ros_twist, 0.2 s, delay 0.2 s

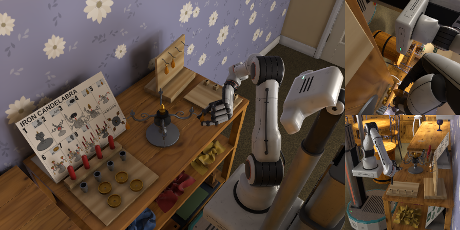R 426 -133 90, 47 82 -32, -88 46 -10, 5, tips 22 48 176, 23 84 179, 9 64 89, -14 61 80, -31 59 72. Base. Camera -103 727 1154, 44 -53 -72, -76 -65 1

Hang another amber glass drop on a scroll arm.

twist: {linear: {x: 0.016, y: 0.017, z: -0.012}, angular: {x: 0.00, y: 0.00, z: 0.00}}
gripper: {position: 0.000}
thumb: {thumb_x: 0.000, thumb_y: 0.000, thumb_z: 0.000}
index: {index_x: 0.000, index_y: 0.000, index_z: 0.000}
middle: {middle_x: 0.000, middle_y: 0.000, middle_z: 0.000}
ring: {ring_x: 0.000, ring_y: 0.000, ring_z: 0.000}
little: {little_x: 0.000, little_y: 0.000, little_z: 0.000}
cmd_vel: {linear: {x: 0.000, y: 0.000}, angular: {z: 0.00}}
